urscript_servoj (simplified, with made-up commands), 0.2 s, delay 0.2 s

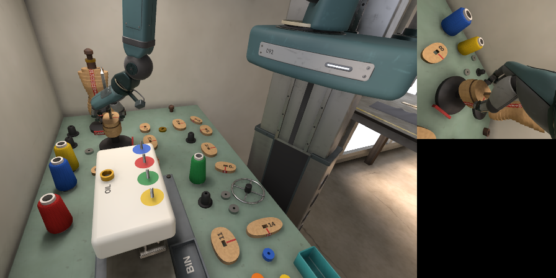R joints 58 64 108 -35 -39, 339 -464 122, -21 -38 -90, 89 -46 -2, 32, tips 15 14 125, 15 77 125, 6 45 65. Torso joints 867. Base. Camera 564 206 478, -61 -57 -54, -71 70 7
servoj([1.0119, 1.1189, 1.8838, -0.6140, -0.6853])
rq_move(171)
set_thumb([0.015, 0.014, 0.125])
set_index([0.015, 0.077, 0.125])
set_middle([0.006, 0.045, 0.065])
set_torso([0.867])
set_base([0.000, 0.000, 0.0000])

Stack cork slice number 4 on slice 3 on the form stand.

servoj([1.0107, 1.1339, 1.8769, -0.6237, -0.6848])
rq_move(158)
set_thumb([0.016, 0.010, 0.125])
set_index([0.015, 0.082, 0.125])
set_base([0.000, 0.000, -0.0001])
